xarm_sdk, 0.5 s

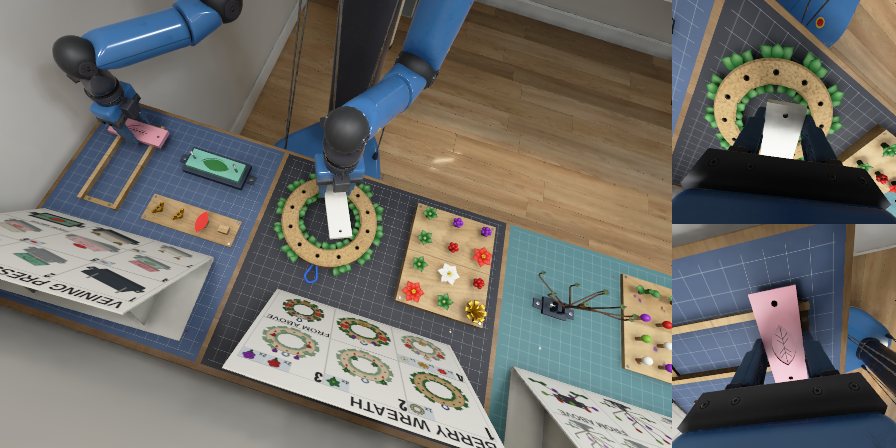R 483 -340 29, 0 0 -100, -98 -22 0, 50. L 387 189 98, 0 0 -100, -60 80 0, 50. Base. Camera 693 300 758, -33 -9 -94, -50 86 9
right.set_servo_cartesian([483.1, -340.0, 29.2, -180.0, 0.1, -77.3])
right.set_gripper_position(450)
left.set_servo_cartesian([386.8, 188.7, 98.2, 179.9, 0.0, -143.2])
left.set_gripper_position(449)
base.move(0.0, 0.0, 0.0)

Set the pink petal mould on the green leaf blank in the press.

right.set_servo_cartesian([478.5, -291.4, 91.5, -179.9, 0.1, -77.3])
right.set_gripper_position(360)
left.set_servo_cartesian([386.8, 188.6, 98.5, 179.9, 0.2, -143.2])
left.set_gripper_position(359)
